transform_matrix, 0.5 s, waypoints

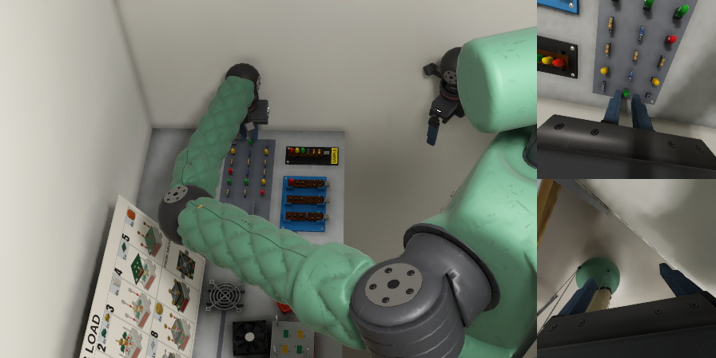R 424 -465 978, 1 1 -100, 1 -100 -1, 110. L 832 -169 895, 0 0 -100, 78 62 0, 19. Base. Camera -105 630 2359, 44 -40 -80, -73 -68 -6
right matrix: 1.000 0.010 0.008 0.424 0.010 -1.000 0.009 -0.465 0.009 -0.008 -1.000 0.978; gripper: 0.110
left matrix: -0.622 0.783 -0.003 0.832 0.783 0.622 0.001 -0.169 0.003 -0.002 -1.000 0.895; gripper: 0.019
base: 0.000 0.000 0.000

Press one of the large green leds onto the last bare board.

right matrix: 1.000 0.010 0.008 0.424 0.010 -1.000 0.010 -0.465 0.008 -0.010 -1.000 0.978
left matrix: -0.621 0.784 0.000 0.832 0.784 0.621 0.001 -0.169 0.000 0.001 -1.000 0.889
